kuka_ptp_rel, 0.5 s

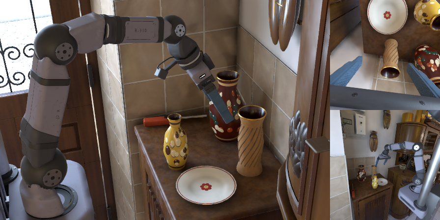R joints -19 9 96 -12 50 25, 545 121 266, 46 -2 -89, 0 100 -2, 120. Torso joints 929. Camera 112 -996 970, 21 83 -51, 96 -27 -5

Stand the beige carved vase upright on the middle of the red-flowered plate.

PTP_REL {A1 -3.59, A2 5.72, A3 2.93, A4 -10.43, A5 -13.09, A6 12.71}
